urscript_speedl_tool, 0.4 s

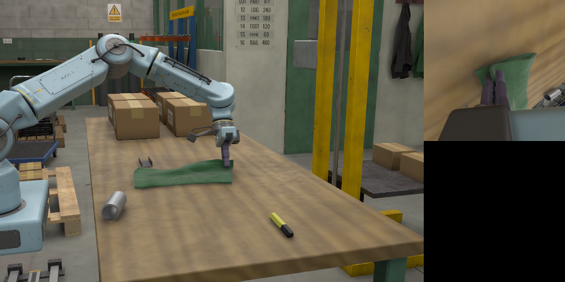R 40 343 1265, 8 89 -46, 15 -46 -87, 3. Base. Camera 369, 0 21 98, 100 0 0

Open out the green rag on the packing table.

speedl(in_tool([0.000, -0.031, -0.030, -0.02, 0.00, -0.01]), a=5)
rq_move(191)
set_base([0.000, 0.000, 0.000])
